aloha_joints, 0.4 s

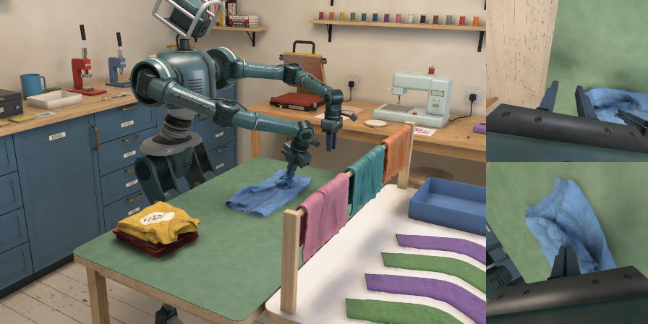R joints 73 -10 -94 36 -77 83 -35, 479 81 842, -34 18 -92, 91 -17 -37, 2. L joints 83 41 -94 72 87 -80 -147, 559 282 909, 1 0 -100, 2 -100 0, 33. Torso joints 422. Base. Camera 1338 -1562 1534, -52 79 -33, 83 55 0
[1.453, 0.721, -1.637, 1.262, 1.525, -1.399, -2.574, 0.30, 1.277, -0.173, -1.632, 0.623, -1.351, 1.453, -0.606, 0.02, 0.422, 0.000, 0.000, 0.000]

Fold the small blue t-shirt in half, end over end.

[1.453, 0.720, -1.636, 1.261, 1.525, -1.400, -2.574, 0.30, 1.266, -0.194, -1.628, 0.567, -1.345, 1.458, -0.635, 0.00, 0.422, 0.000, 0.000, 0.000]
